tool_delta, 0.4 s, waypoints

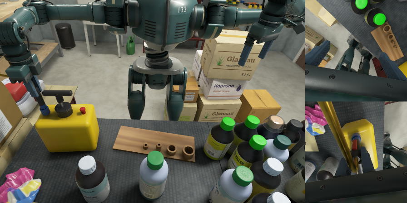R -397 425 505, 1 100 -1, -7 1 100, 21. L 380 294 588, 0 100 -1, -85 0 -53, 110. Base. Camera 731, 4 66 75, 100 -6 0

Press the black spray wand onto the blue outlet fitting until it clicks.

R500500506499500500479 L501502500500500500500 B500500500
